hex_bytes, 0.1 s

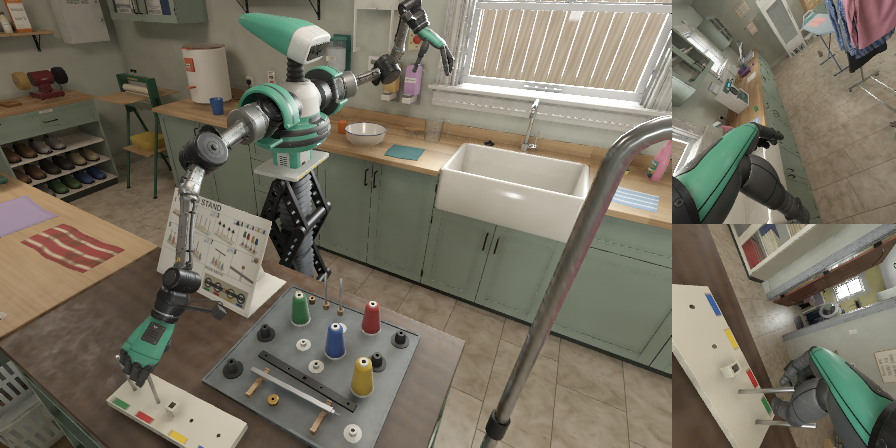R -409 705 493, -40 91 -2, -13 -7 -99, 9, tips 15 29 124, 15 64 125, 6 43 68, -10 40 66, -22 39 59. L 342 227 1386, 0 100 0, -91 0 42, 96, tips 15 12 123, 21 -106 124, 4 -106 125, -13 -107 122, -28 -104 102. Base. Camera 826, 0 53 85, 100 -1 0

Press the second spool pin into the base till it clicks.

7F77FB7E2800800800E6880080080080080080080280080D800800800800800800800800800800800800000800800800800800800800800800800800800800800800800800800
